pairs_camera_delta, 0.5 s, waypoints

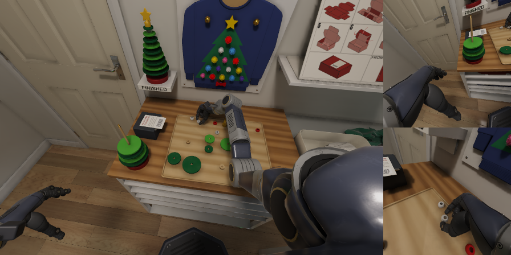R 42 -38 859, -36 71 61, -38 -71 60, 12, tips 15 28 124, 16 66 125, 6 43 75, -10 40 66, -22 39 60. L -364 238 438, 24 55 80, 37 71 -60, 96, tips 15 12 123, 21 -106 124, 4 -106 125, -13 -107 122, -28 -104 102. Base. Head -22 50. Camera 656, 0 -64 -77

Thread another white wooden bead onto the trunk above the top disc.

R: position x=+0 y=+0 z=+0 grip=-6 thumb thumb_x=+0 thumb_y=+5 thumb_z=-1 index index_x=+0 index_y=-8 index_z=-1 middle middle_x=+0 middle_y=+0 middle_z=-1 ring ring_x=+0 ring_y=+1 ring_z=-1 little little_x=+1 little_y=+0 little_z=-1 | L: position x=+0 y=+0 z=+0
